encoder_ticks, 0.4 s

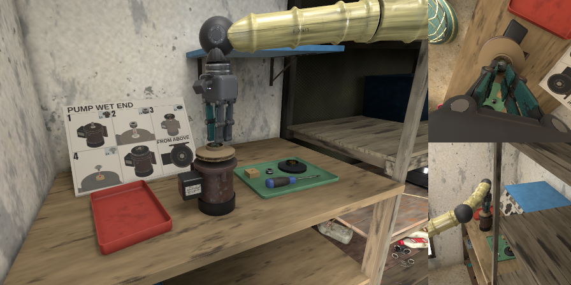R joints 115 20 70 75 115 86 -41, 862 -22 207, 0 0 -100, 100 2 0, 18. Torso joints 527. Camera 392 316 365, 79 -54 -30, -57 -82 -3
3357,2279,2845,2906,3360,3026,1579,18,527

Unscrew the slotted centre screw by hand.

3354,2279,2843,2909,3358,3022,1581,18,527
